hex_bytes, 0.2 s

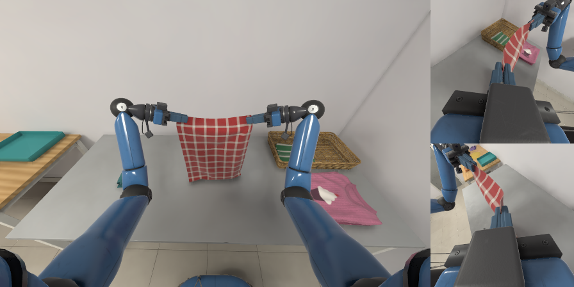R 148 338 526, -88 36 30, 37 13 92, 2. L -132 333 530, 88 36 29, 36 -13 -92, 6. Base. Head 0 42. Camera 1601, 0 67 74, 100 0 0

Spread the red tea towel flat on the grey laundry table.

71675B8077EE7F37E9FFF70B8A88078107F9809FF0800800800800800
